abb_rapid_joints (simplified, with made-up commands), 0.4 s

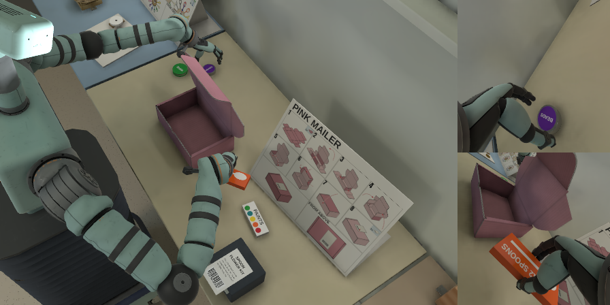R joints 28 68 -28 122 78 -68 37, 453 -243 106, 3 2 -100, 84 55 3, 39, tips 13 10 104, 18 62 105, 3 62 105. L joints 54 33 -28 60 66 -64 16, 673 224 43, 3 -1 -100, -94 35 -4, 69, tips 13 1 104, 18 -80 106, 3 -80 105. Torso joints 249. Base. Camera 98 -805 1207, 30 47 -83, 84 -54 0
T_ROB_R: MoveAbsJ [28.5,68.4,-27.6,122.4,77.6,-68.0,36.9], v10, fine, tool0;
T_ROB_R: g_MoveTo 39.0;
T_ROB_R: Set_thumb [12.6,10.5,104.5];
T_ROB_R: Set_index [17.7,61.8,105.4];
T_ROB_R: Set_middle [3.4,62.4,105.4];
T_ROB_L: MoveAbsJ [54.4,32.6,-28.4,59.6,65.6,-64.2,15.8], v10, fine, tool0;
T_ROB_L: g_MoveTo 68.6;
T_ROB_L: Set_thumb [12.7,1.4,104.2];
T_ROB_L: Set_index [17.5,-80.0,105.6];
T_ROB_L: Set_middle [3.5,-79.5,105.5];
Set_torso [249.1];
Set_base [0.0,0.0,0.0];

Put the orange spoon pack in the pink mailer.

T_ROB_R: MoveAbsJ [40.6,52.4,-38.4,126.0,65.7,-90.9,69.5], v300, fine, tool0;
T_ROB_R: g_MoveTo 24.5;
T_ROB_R: Set_thumb [15.9,44.3,94.5];
T_ROB_R: Set_index [17.5,40.1,99.1];
T_ROB_R: Set_middle [3.7,50.6,101.9];
T_ROB_L: MoveAbsJ [54.4,32.7,-28.3,59.9,65.7,-64.4,15.9], v10, fine, tool0;
T_ROB_L: g_MoveTo 68.4;
T_ROB_L: Set_thumb [12.5,0.5,104.2];
T_ROB_L: Set_index [17.5,-79.4,105.5];
T_ROB_L: Set_middle [3.3,-79.3,105.5];
Set_torso [248.2];
Set_base [0.1,-0.1,0.0];
